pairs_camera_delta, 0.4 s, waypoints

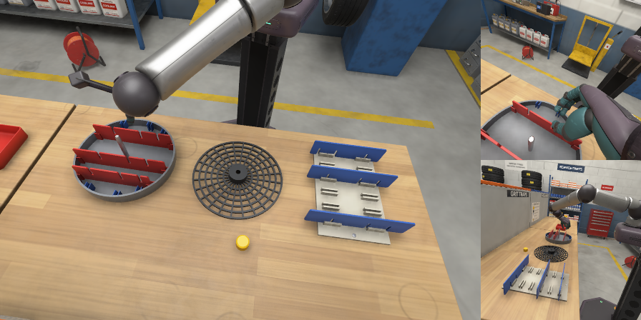R -278 -115 667, -41 48 78, 2 -85 53, 16, tips 15 31 124, 24 62 125, 7 62 126, -10 41 64, -21 39 58. Base. Camera 630, 5 -58 -82

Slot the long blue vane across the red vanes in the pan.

position x=+87 y=+27 z=-24 rotation rx=+2.0 ry=-14.8 rz=-22.5 grip=+1 thumb thumb_x=+0 thumb_y=-1 thumb_z=+0 index index_x=+0 index_y=+0 index_z=+0 middle middle_x=+0 middle_y=+1 middle_z=+0 ring ring_x=+0 ring_y=+0 ring_z=+2 little little_x=+0 little_y=+0 little_z=+2 | base forward=+0 left=+0 turn_left=+0.0
